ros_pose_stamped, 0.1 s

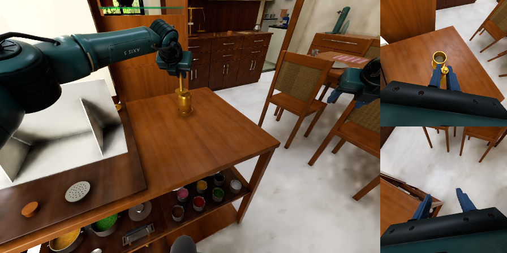R 536 -499 206, 50 -28 -82, -49 -87 0, 60. L 721 11 232, 68 -19 -71, -27 -96 -1, 14. Base. Camera 116 -3 441, 79 -3 -61, -3 -100 0
right_pose: {position: {x: 0.5361, y: -0.4989, z: 0.2058}, orientation: {x: 0.923, y: -0.239, z: 0.293, w: 0.076}}
right_gripper: {position: 0.0598}
left_pose: {position: {x: 0.7214, y: 0.0107, z: 0.2322}, orientation: {x: 0.915, y: -0.128, z: 0.379, w: 0.050}}
left_gripper: {position: 0.0136}
base: {forward: 0.0000, left: 0.0000, turn_left: 0.000}

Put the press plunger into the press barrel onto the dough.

right_pose: {position: {x: 0.5362, y: -0.4985, z: 0.2060}, orientation: {x: 0.923, y: -0.239, z: 0.293, w: 0.077}}
left_pose: {position: {x: 0.7214, y: 0.0112, z: 0.2328}, orientation: {x: 0.915, y: -0.128, z: 0.379, w: 0.050}}
left_gripper: {position: 0.0004}
base: {forward: 0.0212, left: -0.0303, turn_left: 0.042}
